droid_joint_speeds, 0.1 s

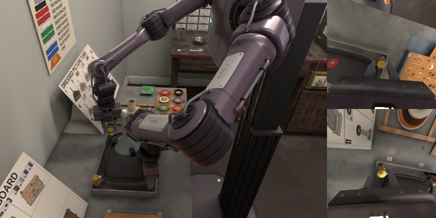R joints 54 5 -78 44 -67 -29 17, 515 -39 89, 0 0 -100, -98 -22 0, 34. L joints 57 52 -105 103 -52 -27 -40, 337 222 90, 0 -1 -100, -11 99 -1, 33. Torso joints 881. Base. Camera 322 775 834, -3 -79 -61, -100 3 2

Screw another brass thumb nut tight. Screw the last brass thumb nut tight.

[0.20, 0.00, -0.50, 0.07, 0.07, 0.39, -1.63, 0.69, -0.30, 0.04, 0.42, -0.02, -0.20, -0.10, 1.87, 0.70, -0.001, 0.000, 0.000, 0.00]
